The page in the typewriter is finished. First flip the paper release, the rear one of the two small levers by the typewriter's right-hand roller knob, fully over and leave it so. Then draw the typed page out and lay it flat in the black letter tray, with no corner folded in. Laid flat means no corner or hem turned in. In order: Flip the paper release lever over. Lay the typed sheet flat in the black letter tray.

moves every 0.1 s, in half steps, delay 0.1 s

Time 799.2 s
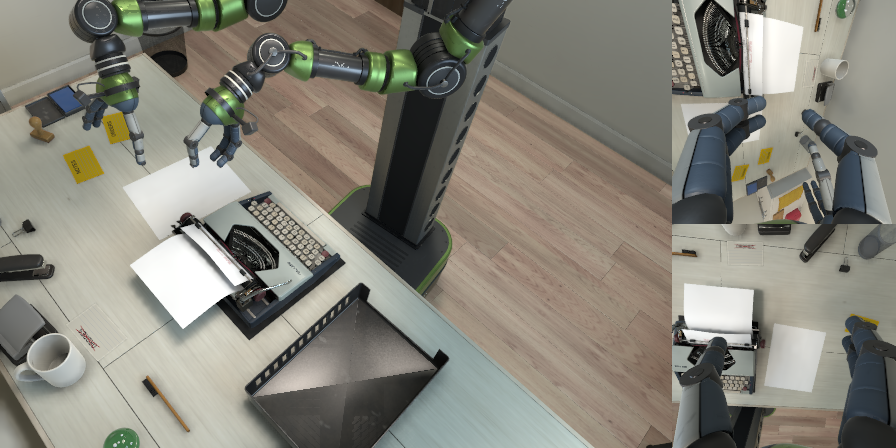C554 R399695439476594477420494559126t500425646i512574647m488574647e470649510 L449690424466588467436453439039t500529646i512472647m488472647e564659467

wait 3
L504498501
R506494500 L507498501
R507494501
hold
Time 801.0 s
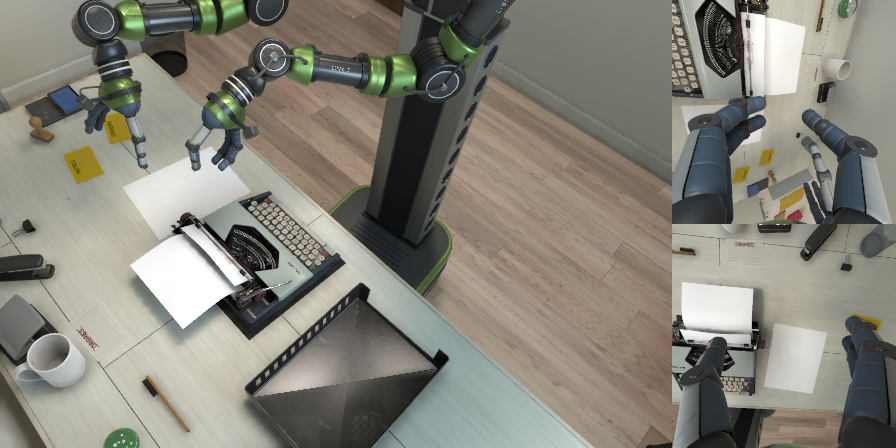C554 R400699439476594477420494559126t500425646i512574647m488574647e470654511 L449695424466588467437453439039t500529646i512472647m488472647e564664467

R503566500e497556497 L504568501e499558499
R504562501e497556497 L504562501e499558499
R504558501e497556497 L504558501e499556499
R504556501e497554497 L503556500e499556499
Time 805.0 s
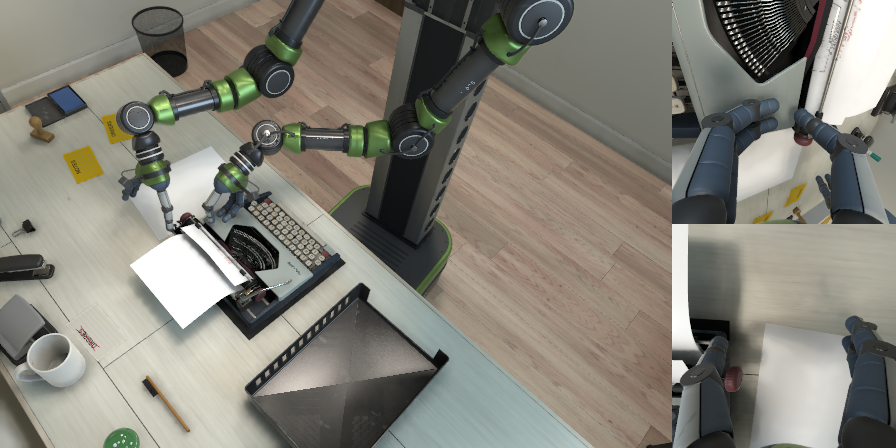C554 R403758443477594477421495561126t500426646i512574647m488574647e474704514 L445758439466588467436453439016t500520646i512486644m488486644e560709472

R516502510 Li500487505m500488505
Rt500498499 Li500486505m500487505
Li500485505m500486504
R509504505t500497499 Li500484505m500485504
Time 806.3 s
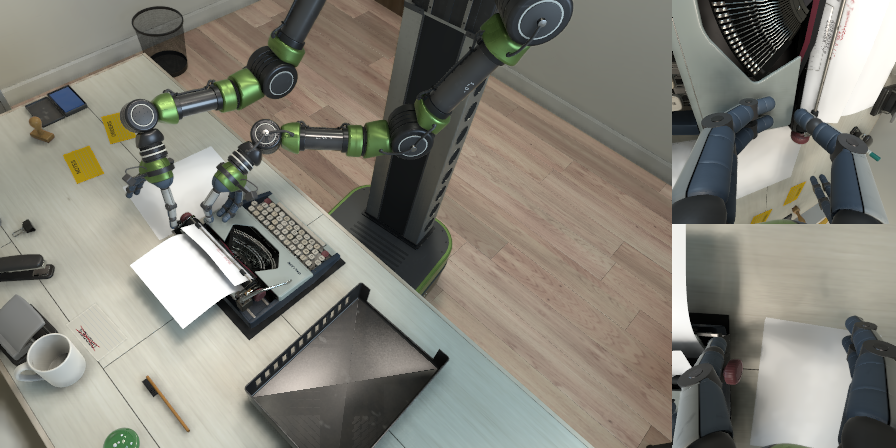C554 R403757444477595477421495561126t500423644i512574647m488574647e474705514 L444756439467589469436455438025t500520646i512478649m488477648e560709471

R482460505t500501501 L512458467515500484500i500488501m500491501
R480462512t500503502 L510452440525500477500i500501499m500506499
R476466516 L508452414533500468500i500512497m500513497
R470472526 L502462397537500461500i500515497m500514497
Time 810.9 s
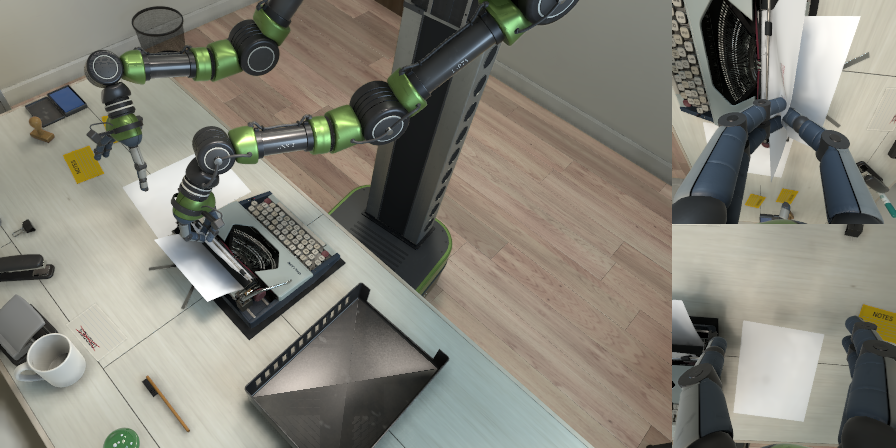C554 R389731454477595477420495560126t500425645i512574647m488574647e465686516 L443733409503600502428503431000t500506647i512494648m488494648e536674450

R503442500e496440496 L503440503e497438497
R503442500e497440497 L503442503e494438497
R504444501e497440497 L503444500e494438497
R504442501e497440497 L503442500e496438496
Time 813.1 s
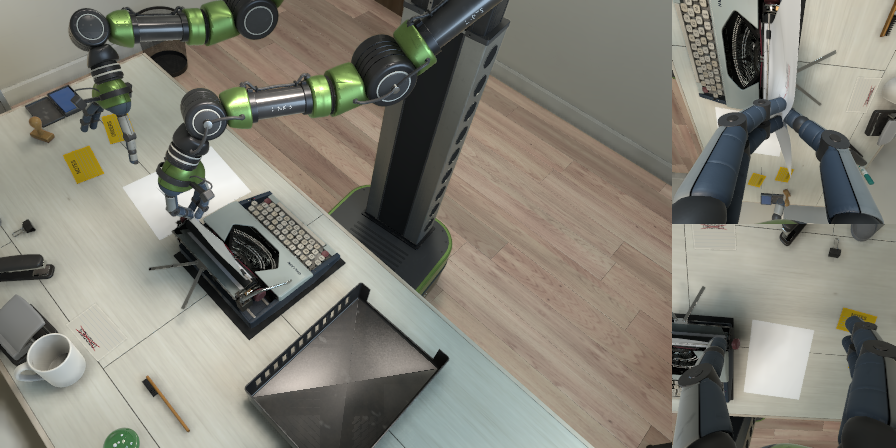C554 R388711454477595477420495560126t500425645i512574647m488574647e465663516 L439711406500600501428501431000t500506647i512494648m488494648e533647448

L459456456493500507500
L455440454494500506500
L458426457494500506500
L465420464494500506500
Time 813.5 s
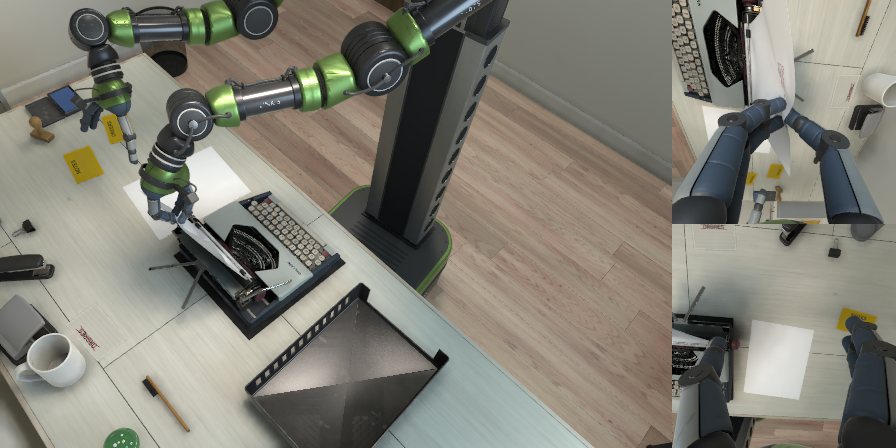C554 R388711454477595477420495560126t500425645i512574647m488574647e465663516 L431703398497600497428495431000t500506647i512494648m488494648e526635443

L485424475496496504500
L504434484497490506500
L522446488499480504500
L538460486500470506500
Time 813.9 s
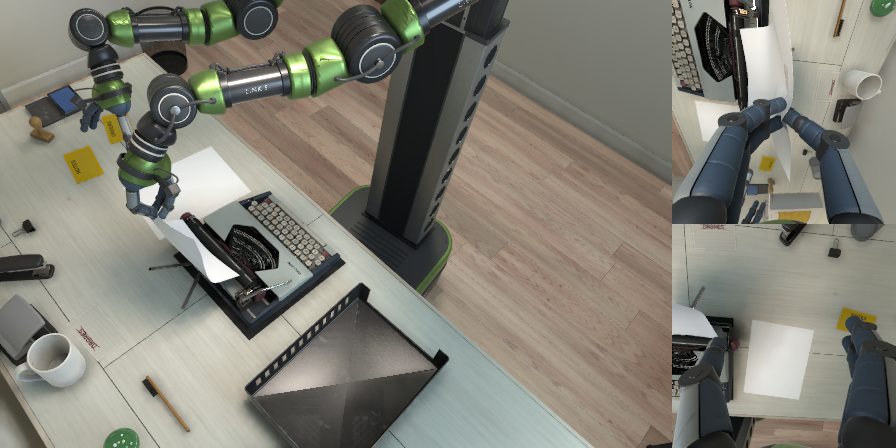C554 R388711454477595477420495560126t500425645i512574647m488574647e465663516 L428694395494600495430492429000t500506647i512494648m488494648e525634442

L555470480497454509500
L574478471496436516500
L599486462495414523500
L620490452495394531500
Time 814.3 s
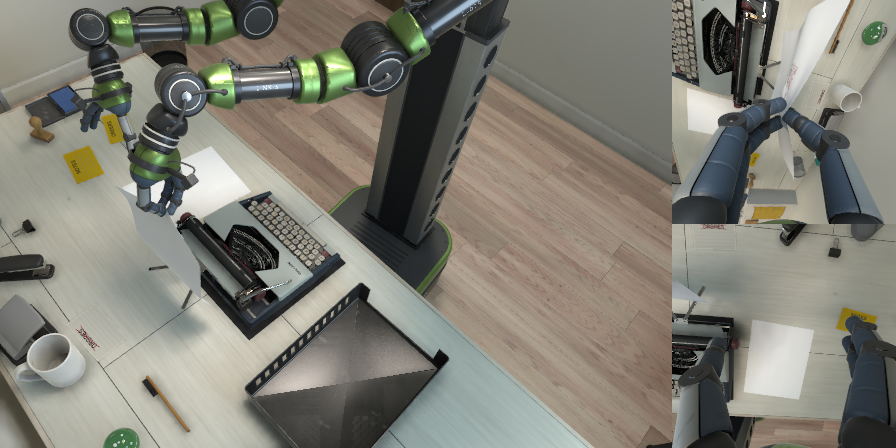C554 R388711454477595477420495560126t500425645i512574647m488574647e465663516 L438689390489599491457487411000t500506647i512494648m488495648e532645444

L633494447497382538500
L637496446498378545500
L637500446500376552500
L636506447503376558500
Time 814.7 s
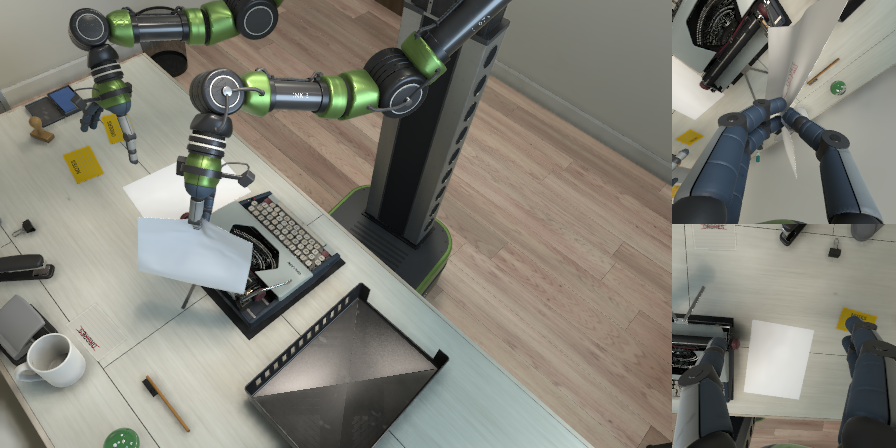C554 R389711454477595477420495560126t500425645i512574647m488574647e465663516 L459688382475595479522484404000t500506647i512494648m488495648e545658446

L636510447507376565500
L637516446512376572500
L639518444519382576500
L640520446525386579500
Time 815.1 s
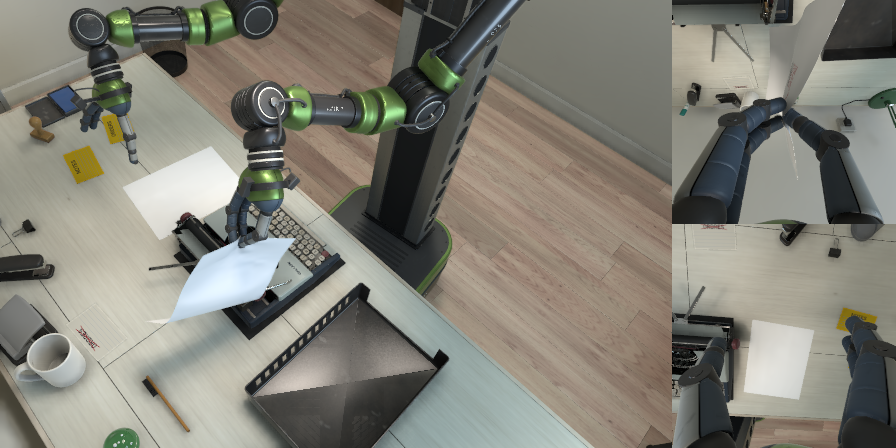C554 R388711454477595477420495560126t500425645i512574647m488574647e465663516 L479690373461584462579510439000t500505647i512494648m488495648e558668447

L639520444530396573500
L641522444536404567500
L648522437543410563500
L658526432545414560500
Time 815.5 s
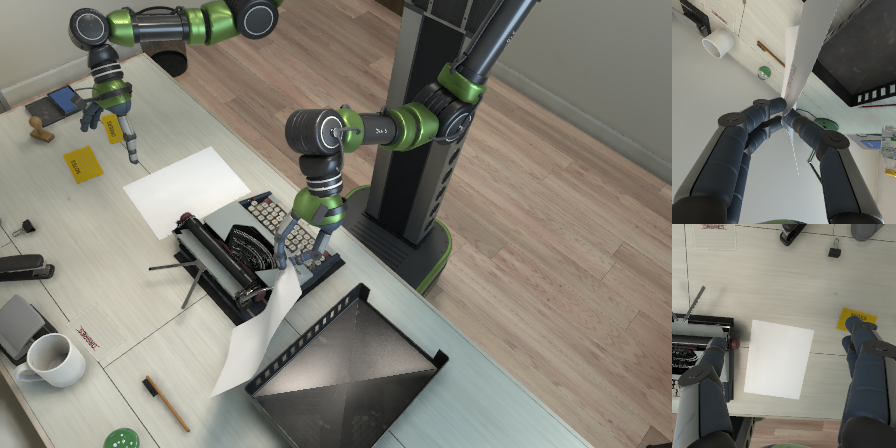C554 R389711454477595477420495560126t500425645i512574647m488574647e465663516 L498693365453575453588545485000t500505647i512494648m488495648e572674446

L664526429548418557500
L661526432547424553500
L637522443539438543500
L606518458528452532500
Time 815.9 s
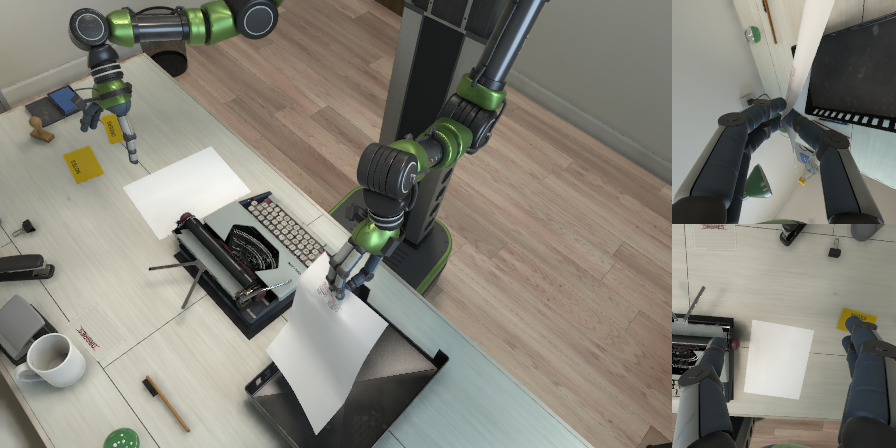C554 R389711454477595477420495560126t500425645i512574647m488574647e465663516 L525698353452572451562568539000t500505646i512494648m488495648e584676443

L564510476517472519500
hold
L511500497
L504500498500498500500
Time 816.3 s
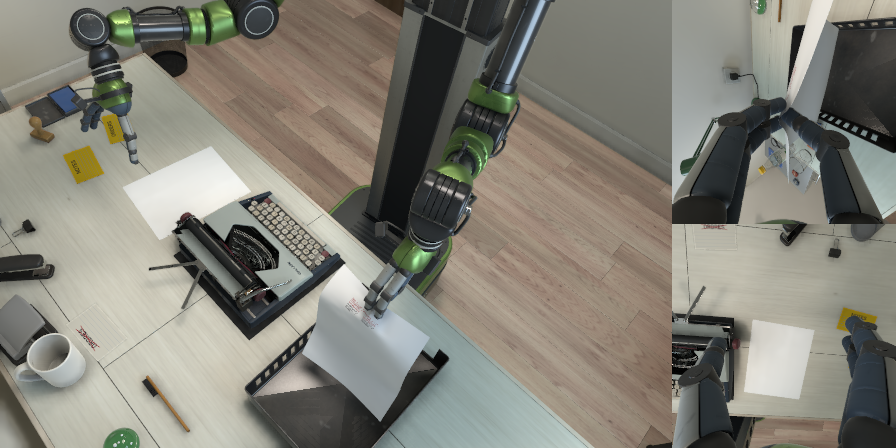C554 R389711454477595477420495560126t500425645i512574647m488574647e465663516 L533699350452572450550569551000t500505646i512494648m488495648e587676442

hold
hold
hold
L503498503
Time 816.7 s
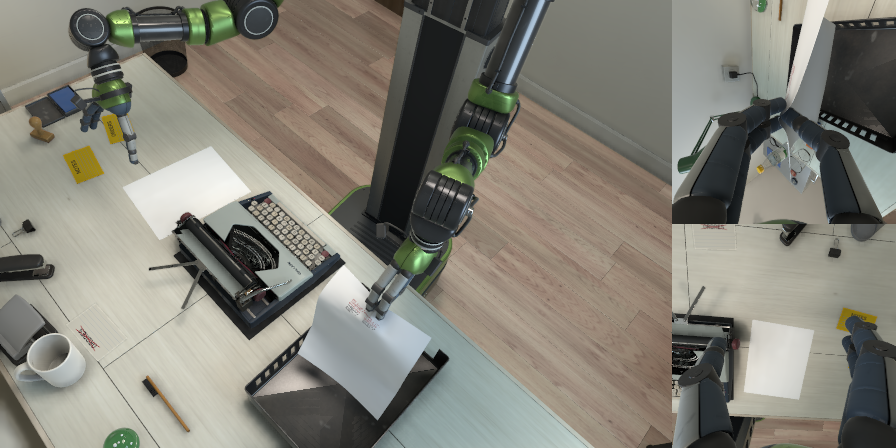C554 R389711454477595477420495560126t500425645i512574647m488574647e465663516 L533699350452572450550569552000t500505646i512494648m488495648e587676442

hold
hold
hold
hold
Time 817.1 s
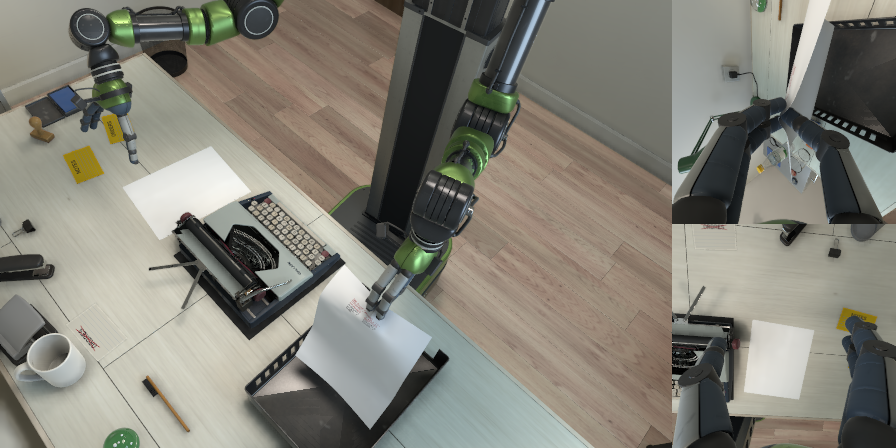C554 R389711454477595477420495560126t500425645i512574647m488574647e465663516 L533699350452572450550569551000t500505646i512494648m488495648e587676442

hold
hold
hold
hold
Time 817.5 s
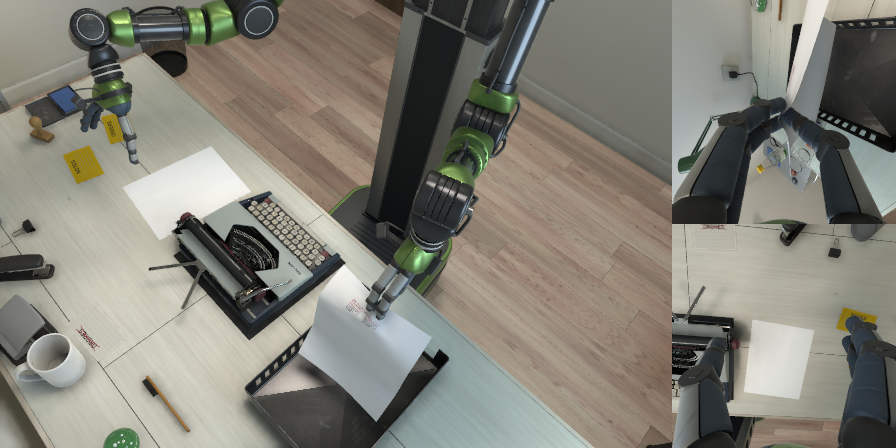C554 R389711454477595477420495560126t500425645i512574647m488574647e465663516 L533699350452572450550569551000t500505646i512494648m488495648e587676442

hold
hold
hold
hold
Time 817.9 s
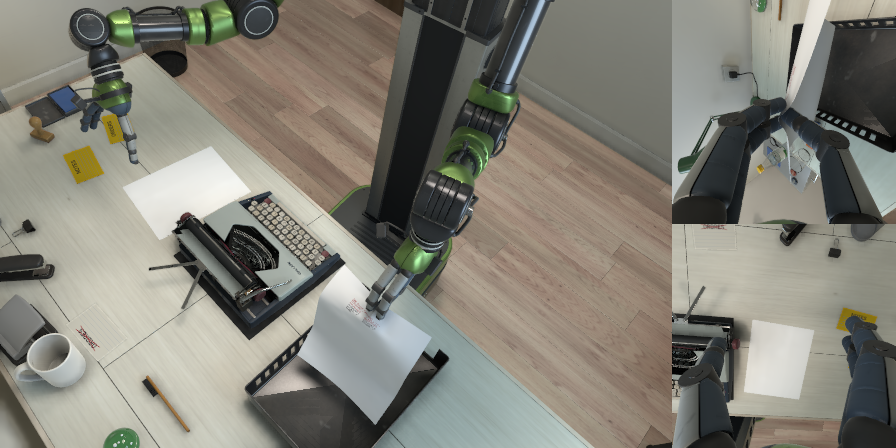C554 R389711454477595477420495560126t500425645i512574647m488574647e465663516 L533699350452572450550569551000t500505646i512494648m488495648e587676442

hold
hold
hold
hold
hold
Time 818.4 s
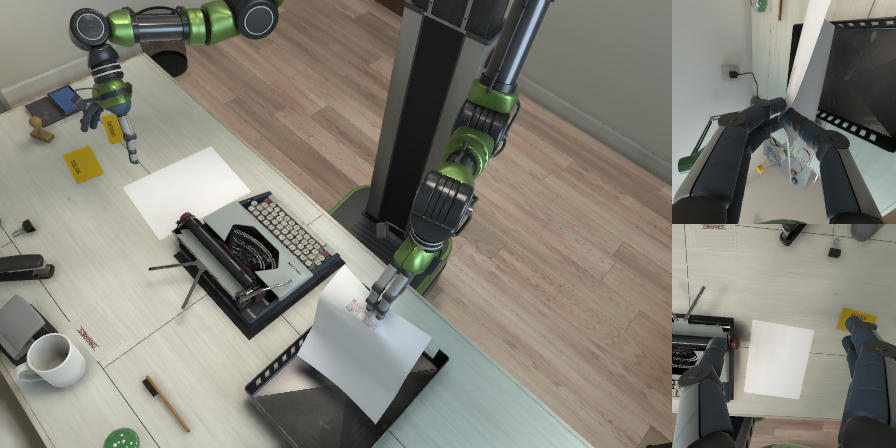C554 R389711454477595477420495560126t500425645i512574647m488574647e465663516 L533699350452572450550569551000t500505646i512494648m488495648e587676442

hold
L491504492
L481510482501500501500
L464522468
L455530460
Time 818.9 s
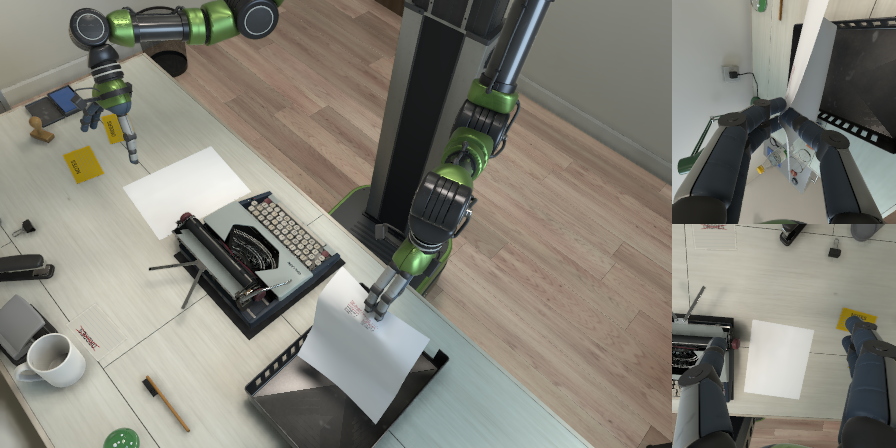C554 R389711454477595477420495560126t500425645i512574647m488574647e465663516 L532700348452572450550569552000t500505646i512494648m488495648e586675440

L454538459
L461544463
L468552470500500500500
L475560477501500499500
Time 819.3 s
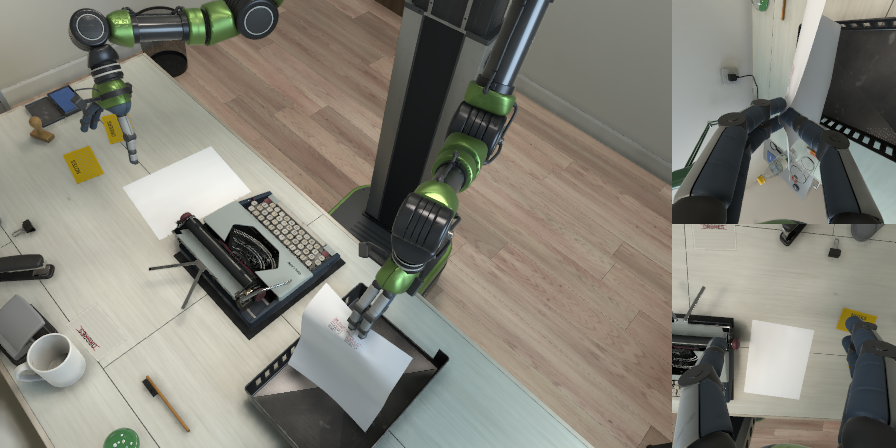C554 R388711454477595477420495560126t500425645i512574647m488574647e465663516 L524707342452572450550569552000t500505646i512494648m488495648e582672434

L486570486
L497576497503500497500
L512580514
L528584529503500497500
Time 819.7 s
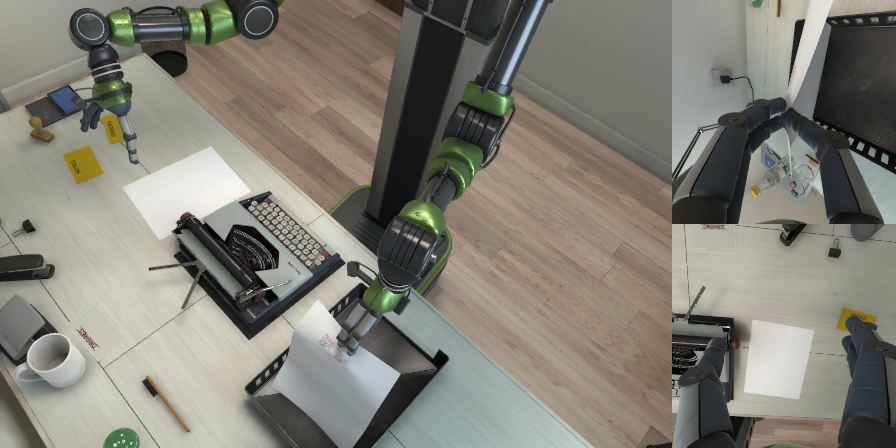C554 R389711454477595477420495560126t500425645i512574647m488574647e465663516 L522719340453574451551568553000t500505646i512494648m488495648e581671433

L539588540
L546590547
L551592548
L552594550
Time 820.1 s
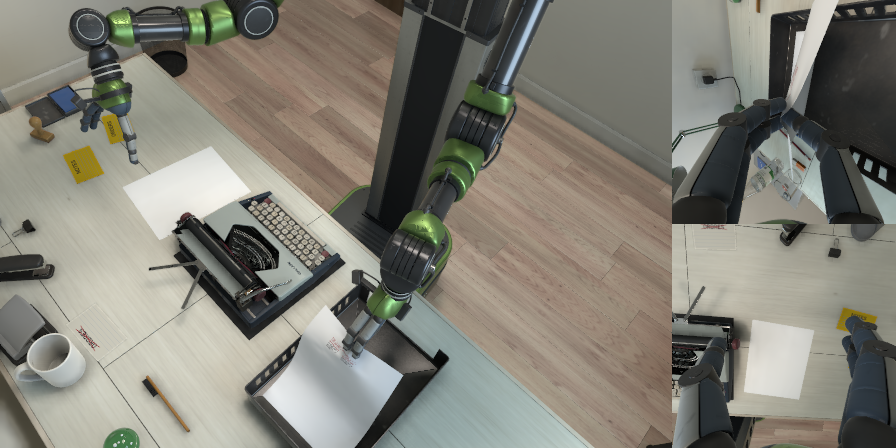C554 R389711454477595477420495560126t500425645i512574647m488574647e465663516 L527732345453574452552567553000t500505646i512494648m488495648e585675440

L551594548
L549594547
L546590544
L542586540
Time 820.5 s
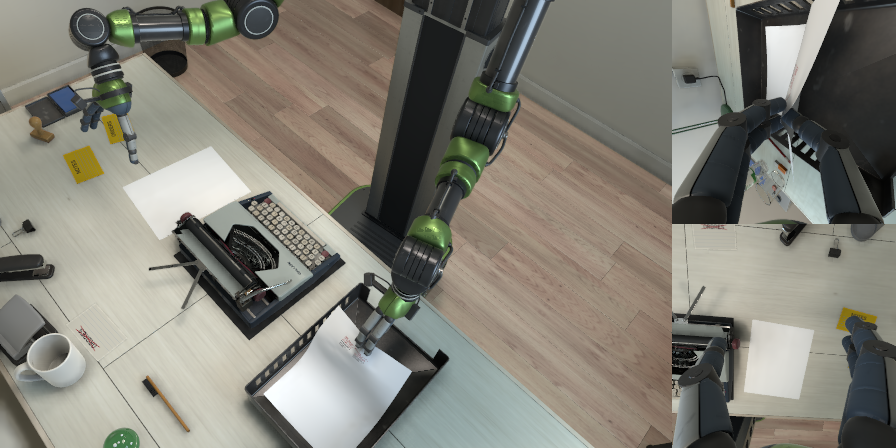C554 R389711454477595477420495560126t500425645i512574647m488574647e465663516 L536749353453574452552567553000t500505646i512494648m488495648e590678447

L541584539
L536582534
L535580533
L530572529
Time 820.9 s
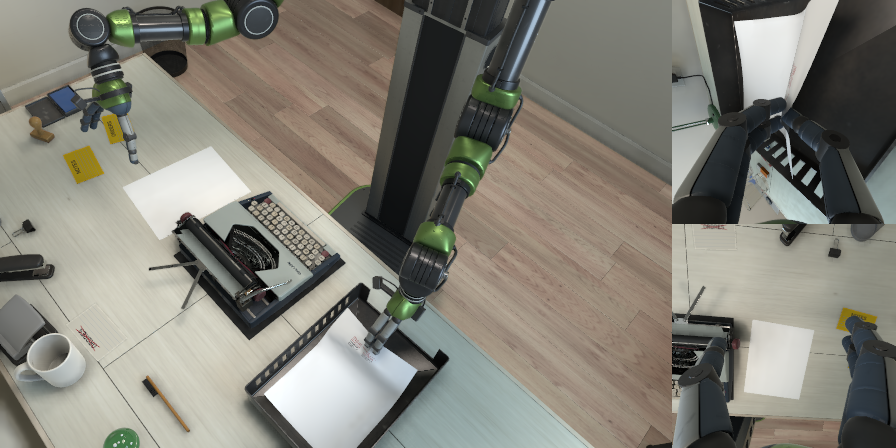C554 R389711454477595477420495560126t500425645i512574647m488574647e465663516 L541760358453574452552567553000t500505646i512494648m488495648e592680450

L525558523
L519542518
L512524511
L506512506
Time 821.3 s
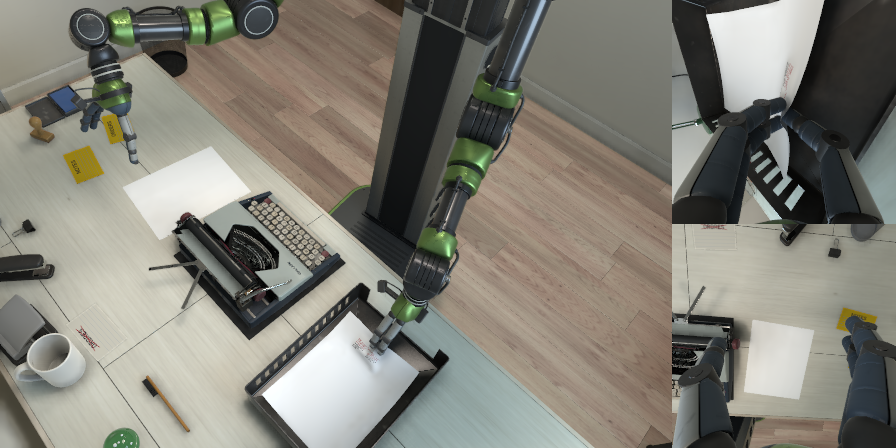C554 R389711454477595477420495560126t500425645i512574647m488574647e465663516 L544770361453574452552567553000t500505646i512494648m488495648e593680451

hold
L501500501
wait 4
L499498501
hold
hold
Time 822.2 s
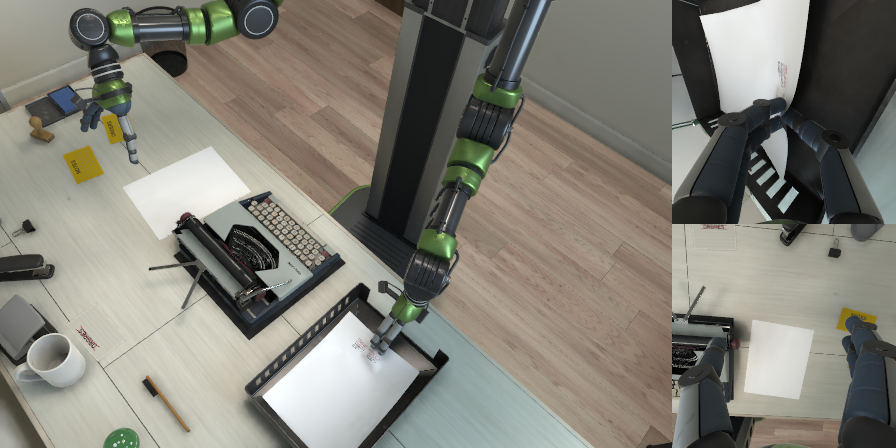C554 R389711454477595477420495560126t500425645i512574647m488574647e465663516 L545771362453574452552567553000t500505646i512494648m488495648e593680451

hold
Lt500495498
Lt500500499i500500499m500500499
Lt500510499i500491499m500491499
Lt500513499i500486499m500485499
L503500503t500516499i500486499m500484499
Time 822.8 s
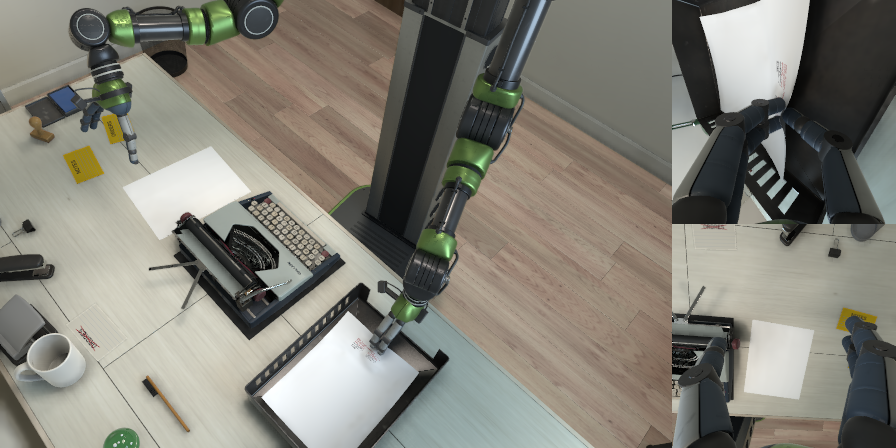C554 R389711454477595477420495560126t500425645i512574647m488574647e465663516 L544771362453574452552567553011t500514646i512486647m488486647e593680451

Lm500489500
Lt500506500m500495500
L503498500
hold
L501498501
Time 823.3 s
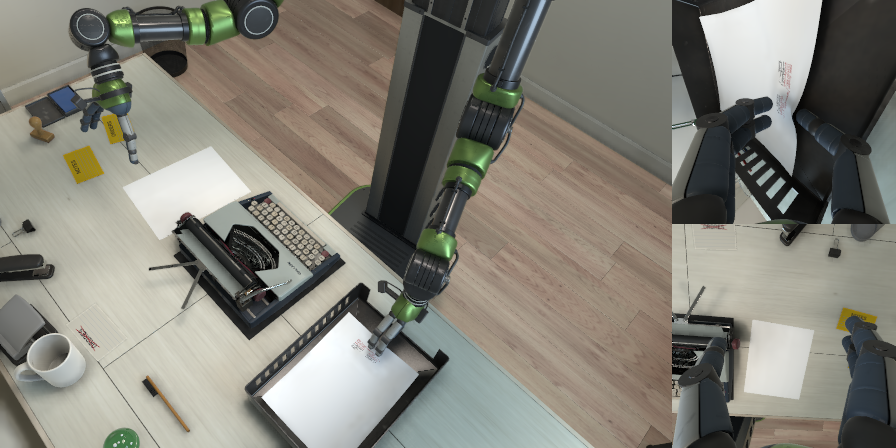C554 R389711454477595477420495560126t500425645i512574647m488574647e465663516 L545771362453574452552567553026t500523645i512479646m488479647e593680451

L504498504
L510496510
L519492518
L525488526
L529484530
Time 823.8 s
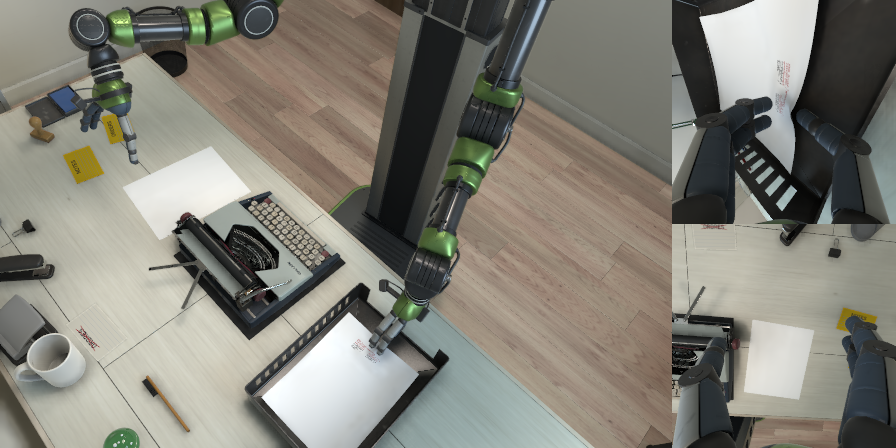C554 R389711454477595477420495560126t500425645i512574647m488574647e465663516 L546770364453574452552567553026t500523645i512479646m488479647e594681454

L523480525
L516474515503500497500
L503464500506500494500
L493458490510500490500
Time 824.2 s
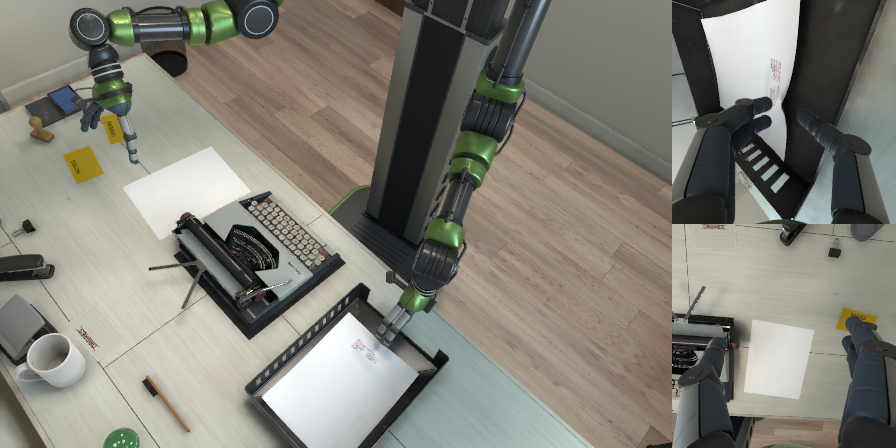C554 R389711454477595477420495560126t500425645i512574647m488574647e464663516 L549767367454575452552566554026t500523645i512479646m488479647e596682458

L487458485512500490500
L486462486511500491500
L491474492507500493500
L497486497
